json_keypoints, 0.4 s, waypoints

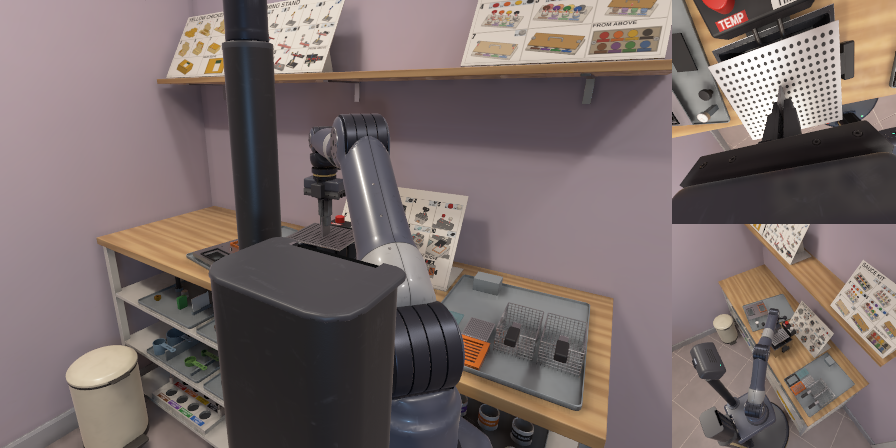R 473 455 228, 2 0 -100, 7 -100 0, 4. Base. Camera -371 -178 563, 78 55 -31, 58 -82 0
{"arm": {"points": [470.4, 454.6, 348.1, 472.3, 466.7, 228.2, 473.9, 443.1, 228.2]}, "base": [0.0, 0.0, 0.000]}

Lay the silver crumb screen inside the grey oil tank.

{"arm": {"points": [470.1, 452.6, 274.8, 472.1, 461.9, 154.7, 473.5, 441.9, 154.9]}, "base": [0.1, -0.1, 0.000]}
